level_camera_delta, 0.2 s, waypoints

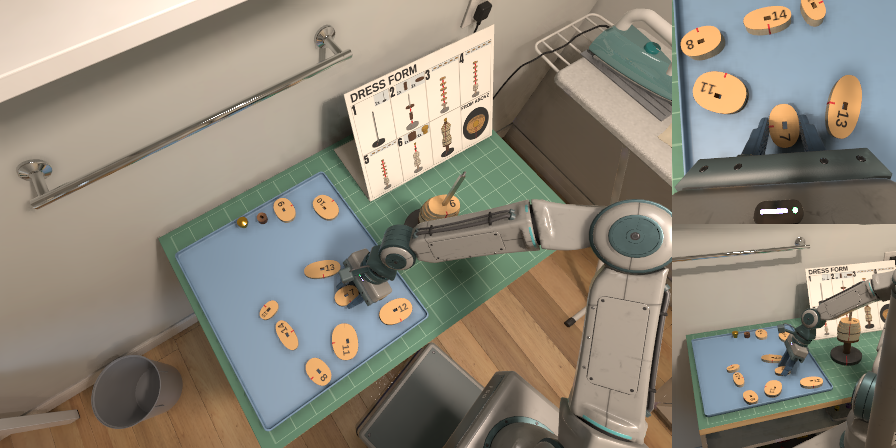R 33 871 181, -43 88 -23, -48 -1 88, 41. Camera 893, 1 92 38, 100 -1 0

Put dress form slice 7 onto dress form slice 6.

R500500500500500500490
